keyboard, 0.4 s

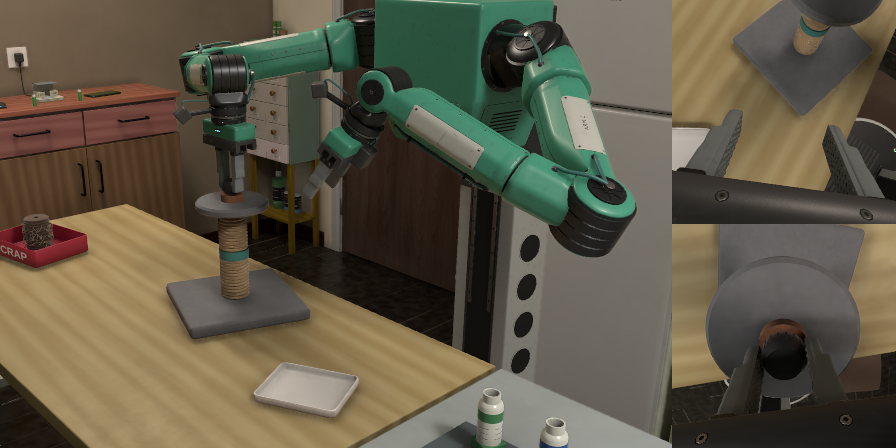R -200 401 1451, 0 100 1, -67 -1 74, 34. L -23 362 1302, -49 83 27, 48 -1 88, 67. Base. Camera 659, 0 32 95, 100 0 0

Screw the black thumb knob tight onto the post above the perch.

R> w1 e47 x6
